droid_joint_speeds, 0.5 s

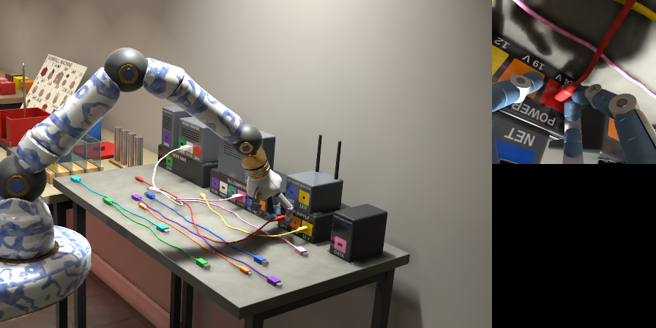R joints 26 36 4 90 23 30 -138, 654 -187 43, 49 5 -87, -12 99 -1, 22, tips 0 -42 143, 5 3 145, -8 3 146. Torso joints 413. Base. Camera -425 -1419 653, 59 75 -28, 80 -60 6

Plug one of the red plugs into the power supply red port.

[0.00, 0.00, 0.00, 0.00, 0.00, 0.00, 0.00, 0.91, 0.000, 0.007, 0.004, 0.000, 0.000, 0.000, 0.000, 0.000, 0.000, 0.000, 0.000, 0.000, 0.000]
